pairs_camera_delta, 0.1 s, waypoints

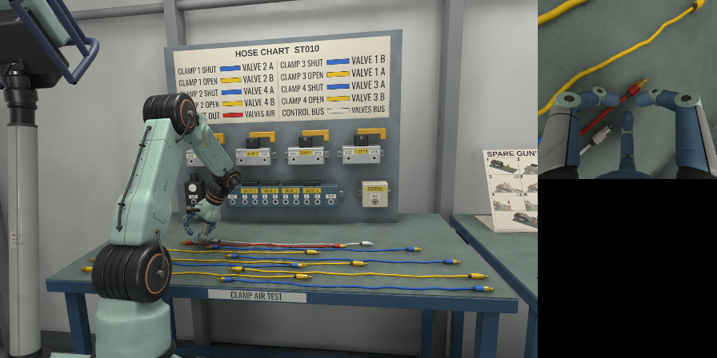R -252 201 1279, -45 85 26, -29 -42 86, 23, tips 0 -20 133, 17 10 132, -17 10 132. Base. Camera 463, -4 -98 -19

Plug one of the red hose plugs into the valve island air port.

position x=-5 y=+5 z=+4 grip=+1 thumb thumb_x=+0 thumb_y=+0 thumb_z=+0 index index_x=+0 index_y=+0 index_z=+0 middle middle_x=+0 middle_y=+0 middle_z=+0 | base forward=+0 left=+0 turn_left=+0.0
